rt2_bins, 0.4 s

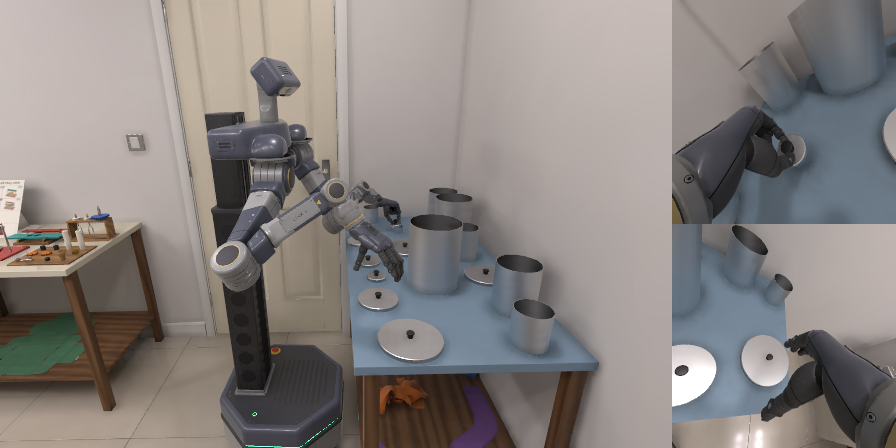R 373 -342 944, 0 0 -100, 94 -34 0, 96, tips 15 -12 123, 21 106 124, 4 106 125, -13 107 122, -28 104 102. L 497 434 821, 29 5 -96, -85 -44 -28, 6, tips 15 -33 124, 15 -62 125, 7 -44 63, -10 -42 56, -22 -41 51. Base. Camera 324 -1205 1378, -6 94 -33, 100 6 -3

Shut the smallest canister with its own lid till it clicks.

0 128 128 128 128 128 128 0 128 128 128 128 128 128 128 128 128 128 128 128 128 128 128 134 131 126 128 128 128 255 128 128 128 128 128 128 128 128 128 128 128 128 128 128 128 128 128 128
